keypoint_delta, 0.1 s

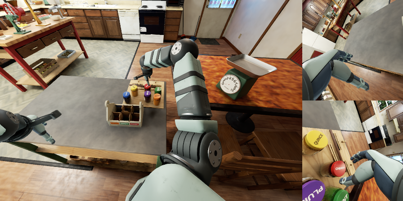R -25 502 642, 18 98 2, -22 2 98, 60, tips 12 3 105, 20 75 106, 5 75 106, -8 34 55. L -373 360 168, 0 100 0, 77 0 -64, 81, tips 13 10 103, 18 -89 104, 3 -89 105, -11 -90 102. Base. Head -50 48. Camera 641, 0 75 67, 100 0 0

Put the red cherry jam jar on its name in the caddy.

R501512502501500500500499500t500501500r500500500 L500500500500500500500500500 B500500500
